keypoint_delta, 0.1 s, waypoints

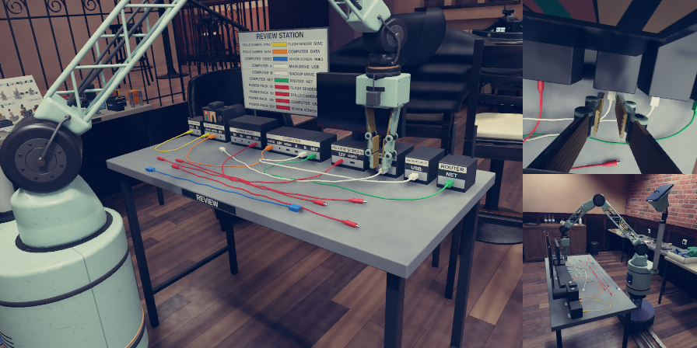R 310 406 1107, 0 100 0, 74 0 -68, 24. Base. Camera 466, -3 36 93, 100 8 0

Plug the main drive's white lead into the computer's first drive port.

R417484521472499517527500484 B500500500
